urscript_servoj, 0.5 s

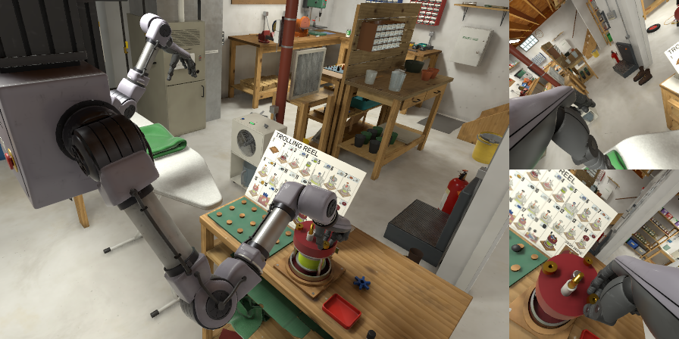R joints 9 34 109 31 -78 10, 516 -417 159, 0 0 -100, 100 3 0, 17, tips 15 31 125, 22 62 126, 5 64 126, -11 40 66, -27 38 60. L joints 53 27 97 28 -112 3, 593 424 416, 0 0 -100, -100 0 0, 96, tips 15 12 123, 26 -105 124, 5 -106 125, -16 -106 122, -40 -102 103. Torso joints 804. Base. Camera -148 -771 805, 61 60 -51, 73 -68 7
servoj([0.1529, 0.5910, 1.9101, 0.5399, -1.3628, 0.1672]) # right
rq_move(209) # right
set_thumb([0.015, 0.031, 0.125]) # right
set_index([0.022, 0.062, 0.126]) # right
set_middle([0.005, 0.064, 0.126]) # right
set_ring([-0.011, 0.040, 0.066]) # right
set_little([-0.027, 0.038, 0.060]) # right
servoj([0.9239, 0.4735, 1.6883, 0.4926, -1.9532, 0.0577]) # left
rq_move(0) # left
set_thumb([0.015, 0.012, 0.123]) # left
set_index([0.026, -0.105, 0.124]) # left
set_middle([0.005, -0.106, 0.125]) # left
set_ring([-0.016, -0.106, 0.122]) # left
set_little([-0.040, -0.102, 0.103]) # left
set_torso([0.804])
set_base([0.000, 0.000, 0.0000])

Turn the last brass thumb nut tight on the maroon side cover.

servoj([0.1608, 0.5181, 1.9171, 0.3737, -1.4119, 0.3076]) # right
rq_move(254) # right
set_thumb([0.017, 0.053, 0.116]) # right
set_index([0.021, 0.050, 0.121]) # right
set_middle([0.005, 0.051, 0.119]) # right
set_ring([-0.011, 0.040, 0.061]) # right
set_little([-0.027, 0.038, 0.057]) # right
set_base([0.000, 0.000, -0.0002])
